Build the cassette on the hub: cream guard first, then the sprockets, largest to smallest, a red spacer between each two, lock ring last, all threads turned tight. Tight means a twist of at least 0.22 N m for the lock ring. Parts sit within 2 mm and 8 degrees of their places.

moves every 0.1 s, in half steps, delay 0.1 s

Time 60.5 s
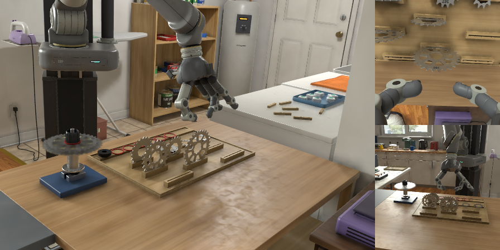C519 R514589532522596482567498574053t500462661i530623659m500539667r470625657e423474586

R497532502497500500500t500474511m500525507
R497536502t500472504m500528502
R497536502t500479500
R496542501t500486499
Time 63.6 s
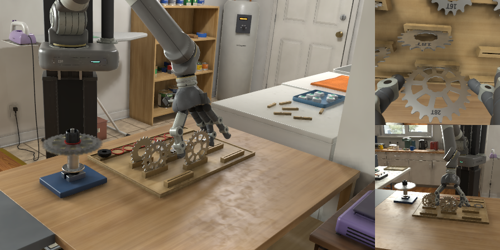C519 R512610533522596481567499574111t500430676i530605672m500565678r470611668e429482582

R498482501498500497500r500493505
R497466500500498503500t500511501r500492504
R496448498501492512500r500495503
R487430492500484524500r500500499
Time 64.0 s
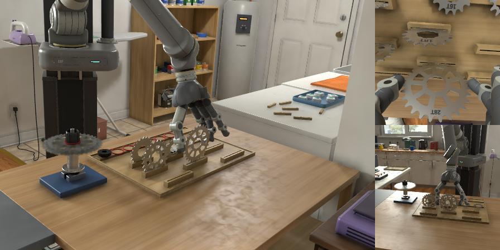C519 R512606533523595480566500575111t500430676i530603674m500564678r470604673e427480583

R476414487501476536500r500498501
R462410480502472545500
R446418475504470548500t500508500m500491500r500496502
R430432466504470551500t500496499i500519486m500513500r500519487
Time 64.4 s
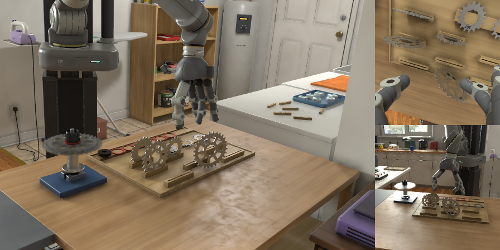C519 R505587530499599483548515586085t500440677i530602674m500549678r470599675e429477587

R436454471503476542500i500520485r500521486
R465482485500488522500t500495499i500516488
Ri500509493r500512491
Rr500507494
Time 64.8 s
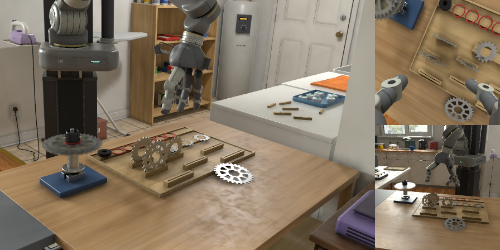C519 R494579525480596483531523592102t500436676i530616664m500561678r470618663e432477589

R500500500500500500500i500505496
Ri500505495 B506500500
Ri500504496 B520500500
Rr500503497 B535500500
